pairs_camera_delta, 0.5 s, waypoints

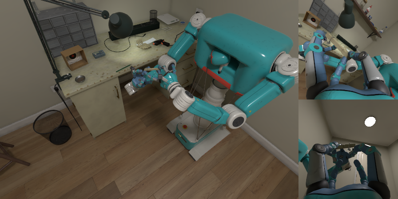R -18 -126 801, 43 -27 -86, -32 85 -43, 57, tips 0 -40 123, 28 0 123, 0 30 123, -30 0 124. L 51 -146 770, -42 -71 57, 6 -65 -76, 4, tips 0 8 123, 75 0 122, 0 -10 122, -76 0 122. Camera 1540, 1 -64 -77

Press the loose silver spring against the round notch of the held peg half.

R: position x=-10 y=-21 z=-2 rotation rx=+0.2 ry=-2.6 rz=-24.8 grip=-36 thumb thumb_x=+0 thumb_y=+22 thumb_z=+0 index index_x=-13 index_y=+0 index_z=+0 middle middle_x=+0 middle_y=-14 middle_z=+0 ring ring_x=+15 ring_y=+0 ring_z=+0 | L: position x=-15 y=-25 z=+1 rotation rx=-0.2 ry=+0.6 rz=+0.0 grip=-4 thumb thumb_x=+0 thumb_y=-18 thumb_z=-12 index index_x=+0 index_y=+0 index_z=+0 middle middle_x=+0 middle_y=+24 middle_z=-17 ring ring_x=+0 ring_y=+0 ring_z=+0
